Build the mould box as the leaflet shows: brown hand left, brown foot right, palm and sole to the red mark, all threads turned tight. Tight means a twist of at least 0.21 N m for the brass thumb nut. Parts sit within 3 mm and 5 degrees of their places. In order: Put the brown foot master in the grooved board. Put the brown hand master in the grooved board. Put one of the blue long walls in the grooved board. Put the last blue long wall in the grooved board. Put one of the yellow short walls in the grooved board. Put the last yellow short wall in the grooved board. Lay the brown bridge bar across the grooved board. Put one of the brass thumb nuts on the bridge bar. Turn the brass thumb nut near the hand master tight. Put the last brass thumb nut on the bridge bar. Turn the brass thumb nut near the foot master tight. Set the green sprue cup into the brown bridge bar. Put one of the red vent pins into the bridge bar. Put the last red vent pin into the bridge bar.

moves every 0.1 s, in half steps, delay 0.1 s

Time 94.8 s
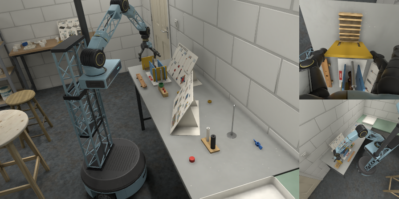C531 R471726825500600500597500526129t500421676i530624657m500574678r470621661e432581747

Rt500520503i500492506m500466501r500493506
Rt500522502i500492506m500465500r500492506
R500498497i500492506r500493505
R501486499i500492505
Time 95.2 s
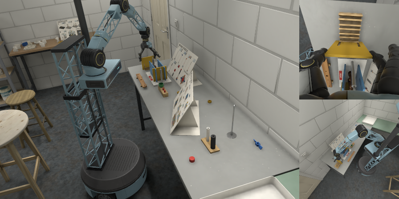C531 R471726825500600500597500526126t500423677i530615665m500572678r470613667e432581747

R500474500i500492505r500499501
R500468500i500492505
R499468499i500492505
R500460500i500492504
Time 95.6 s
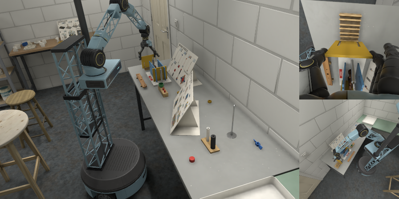C531 R471722824500600500597500526126t500423676i530605671m500572678r470608671e431578746

R499452499
R500456497i500496502
R501462496t500520503i500497501
R504456493
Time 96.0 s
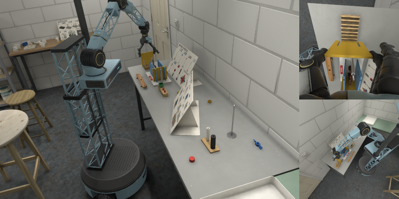C531 R471713824500600500597500526126t500423676i530597675m500572678r470608670e430573742

R507438485
R513416468
R520406449
R528406434499498501500
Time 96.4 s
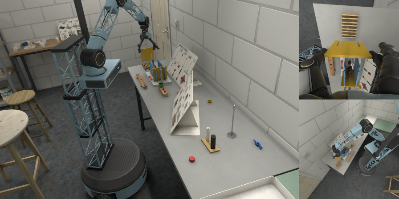C531 R473700821500600500597500526126t500422676i530595676m500571678r470608670e428565736

R532412424
R536424414
R538438410
R535462418
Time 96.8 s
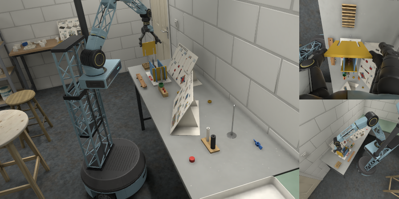C531 R480681804500600500596500527126t500422676i530595676m500571678r470608670e427552720

R529484432
R519502454
R513512470
R510530479
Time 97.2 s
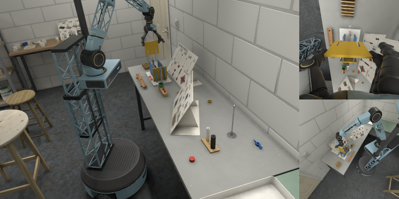C531 R486676790500600500596500527126t500422676i530595676m500571678r470608670e427547711

R509550480
R504552487
R501538496
R499520499
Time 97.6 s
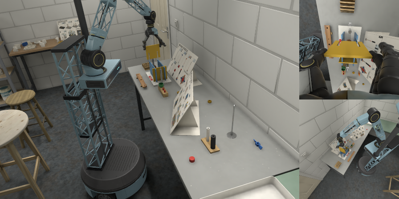C531 R488685786499600499596501527126t500422676i530595676m500571678r470608670e430549712

hold
hold
hold
hold
hold
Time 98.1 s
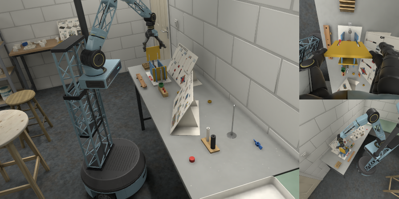C531 R488688786500600499596501527126t500422676i530595676m500571678r470608670e431550713

hold
R501522499500502500500
R503546500
R504560501e514524528
R503560500
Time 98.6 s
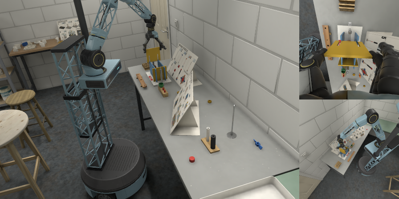C531 R488693786499600499597501526126t500422676i530595676m500571678r470608670e432552715

R500554500
R499544499
R499532499
R499522499
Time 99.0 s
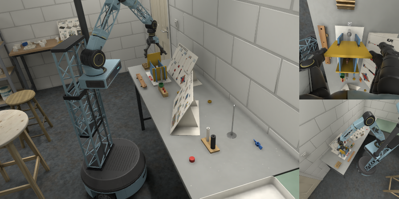C531 R488705786499600499597501526126t500422676i530595676m500571678r470608670e436557721

R500520500
R500528500
R499540499
R499548499501502499500
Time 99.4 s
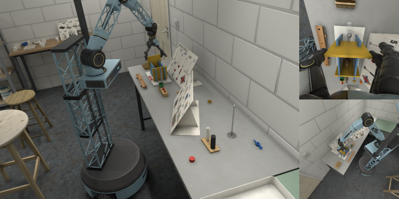C531 R488710786499600499597501526126t500422676i530595676m500571678r470608670e438560723

R499548499
R500544500
R500532500
R500520500
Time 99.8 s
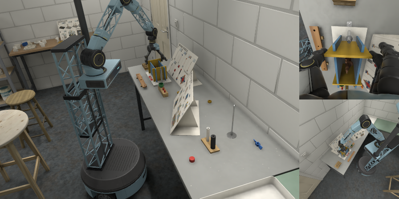C531 R488721786500600500597500525126t500422676i530595676m500571678r470608670e441565727

hold
R499502499
hold
hold
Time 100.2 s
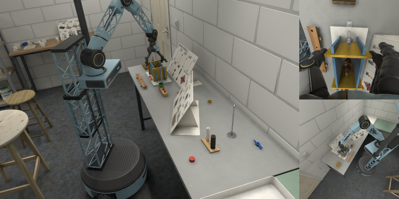C531 R488723786500600500597500525126t500422676i530595676m500571678r470608670e441566728

R500500500t500516502m500474501
Rt500505501m500491501
Rt500499500m500501500
hold
Rt500499500
Rm500500501
Rt500498501m500502501
R500496500t500494501i500510495m500509500r500505496
R500476500t500492500i500517491m500509499r500509494
R499454499t500495500i500517490r500509493
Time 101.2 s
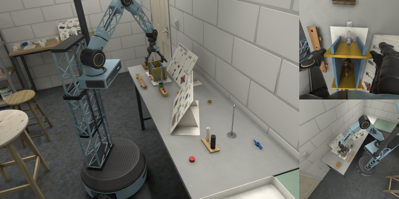C531 R488723786500600500597500525136t500417676i530597675m500577679r470609670e441566728

R499432499t500499500i500516489m500503500r500511491
R499422499i500513490r500509493
R501430499t500502500
R501450499i500506495r500503497
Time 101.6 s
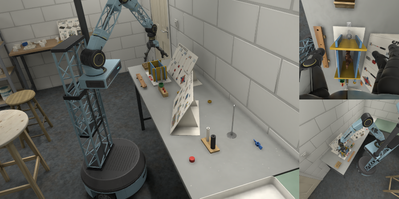C531 R488710786500600500597500525148t500413676i530617662m500584678r470621660e437559722

R500476500i500504497r500501499
hold
R500500500
hold
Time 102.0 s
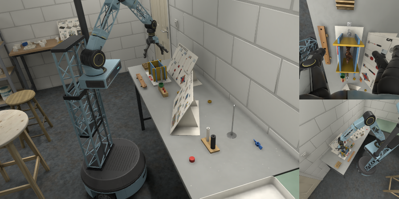C531 R488703786500600500597500525146t500415676i530624657m500584678r470624657e435556720

hold
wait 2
Rt500499500i500499502r500498502
Rt500497500i500491508m500502500r500491508
Rt500495500i500479515m500504500r500480514
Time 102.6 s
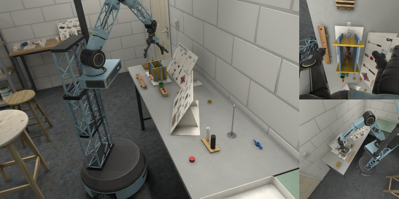C531 R488703786500600500597500525147t500414676i530625657m500584678r470624658e435556720

Rt500494500i500475517m500506500r500473517
Ri500481511
Ri500492504r500484508
Ri500500499
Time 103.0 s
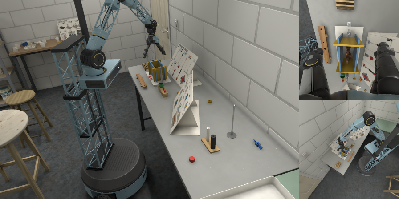C531 R488703786500600500597500525152t500407676i530593679m500590678r470597675e435556720

Ri500503498r500495502
Ri500503498
R499496499t500504500i500497498m500497500r500496500
R497492497t500507500i500495497m500493500r500493500
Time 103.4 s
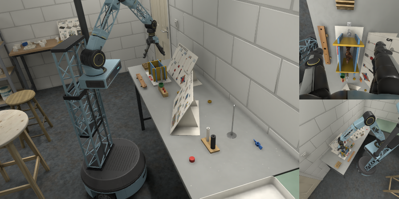C531 R488703786500600500597500525152t500408676i530588681m500590678r470590678e435556720

R494488494t500509500i500492497m500491500r500490500
R493488493t500510499i500494497m500490499r500490499
R487488490t500509499i500493498m500490499r500490499
R482488484500498500500t500508500i500492500m500490500r500490500
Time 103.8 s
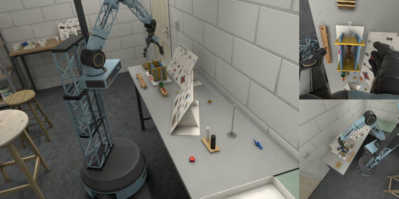C531 R487701785500600500597500525136t500419677i530579678m500578678r470578678e434554718

R475490477t500507499i500491500m500490500r500490500
R469494471t500507499i500490500m500489500r500489500
R462496467t500507499i500489500m500488500r500489500
R457502461t500507500i500489500m500489500r500489500
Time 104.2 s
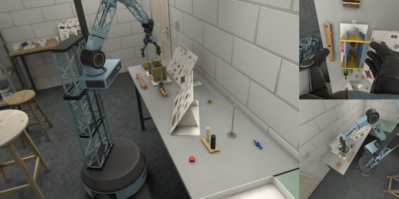C531 R481699780500600500597500526114t500428676i530567678m500565678r470565678e430550715

R454508459t500508500i500488500m500489500r500489500
R454514459t500509500i500488500m500489500r500488500
R454518459t500509500i500488500m500488500r500488500
R455524460t500510500i500489500m500488500r500488500
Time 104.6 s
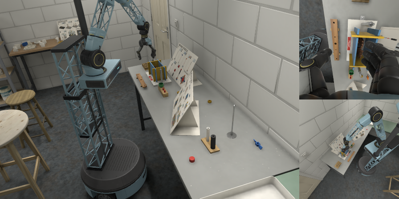C531 R471702771500600500597500526092t500436676i530553678m500552678r470551678e426546710

R458530460t500510500i500489500m500489500r500489500
R461534463t500510500i500495500m500495500r500495500
R462540467t500510500i500495500m500496500r500496500
R465546470t500511500i500496500
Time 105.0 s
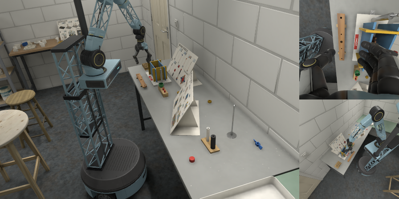C531 R462708763500600500597500526071t500447676i530543678m500541678r470541678e423544709

R469550471t500511500
R473552476t500504500i500497500m500496500r500496500
R479556481i500499500m500499500r500499500
R483558486t500502500
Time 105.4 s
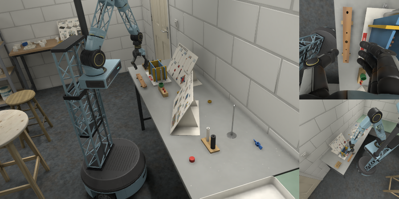C531 R455720757500600500597500526058t500456676i530539678m500538678r470538678e425547713

R489556489t500505500i500498500m500499500r500499500
R492550491t500510498i500495499m500496499r500496499
R494542494t500502500i500500499m500501500r500501500
R497536497i500501500
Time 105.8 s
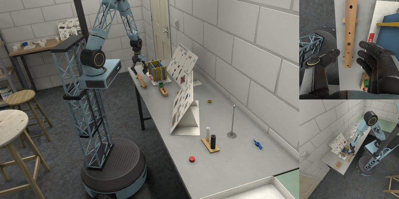C531 R453732755500600500597500526051t500462675i530536678m500536678r470536678e430554721

R500526500
R500518500m500501500
R499510499
hold
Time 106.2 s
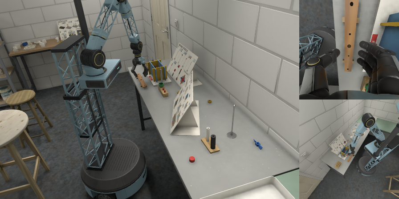C531 R453737755500600500597500526055t500460676i530538678m500538678r470538678e432558725

hold
R500500500
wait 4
R500516500
R500534500
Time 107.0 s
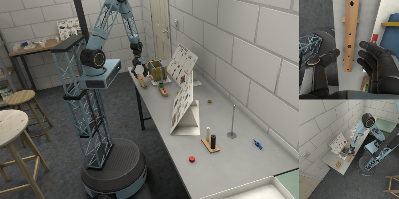C531 R453738755500600500597500526055t500460676i530538678m500538678r470538678e433558725

R501544501
R500542500t500502500i500499500m500498500r500498500
R499534499t500505500i500495500m500495500r500495500
R500526500
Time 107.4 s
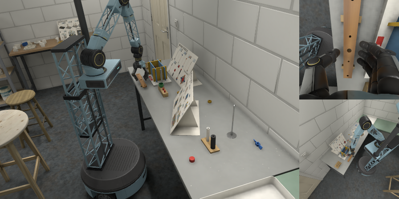C531 R453747755500600500597501526054t500460676i530538678m500538678r470538678e436565730

R501514501t500502500i500499500m500499500r500499500
Rt500507498i500497499m500497499r500497499
R499500499t500502500i500499500m500499500r500499500
Rt500505499i500498500m500497500r500497500
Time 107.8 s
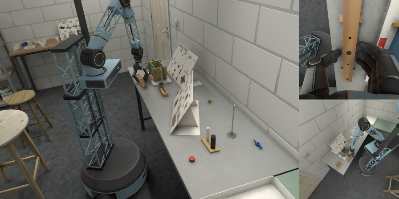C531 R453750755500600500597500526044t500466675i530534677m500534678r470534677e438568733

Rt500500501i500500501m500500501r500500501
R500502500t500503500i500496500m500496500r500496500
Rt500504500i500496500m500495500r500495500
R500502500t500504500i500495500m500495500
Rt500504500i500495500m500495500r500495500
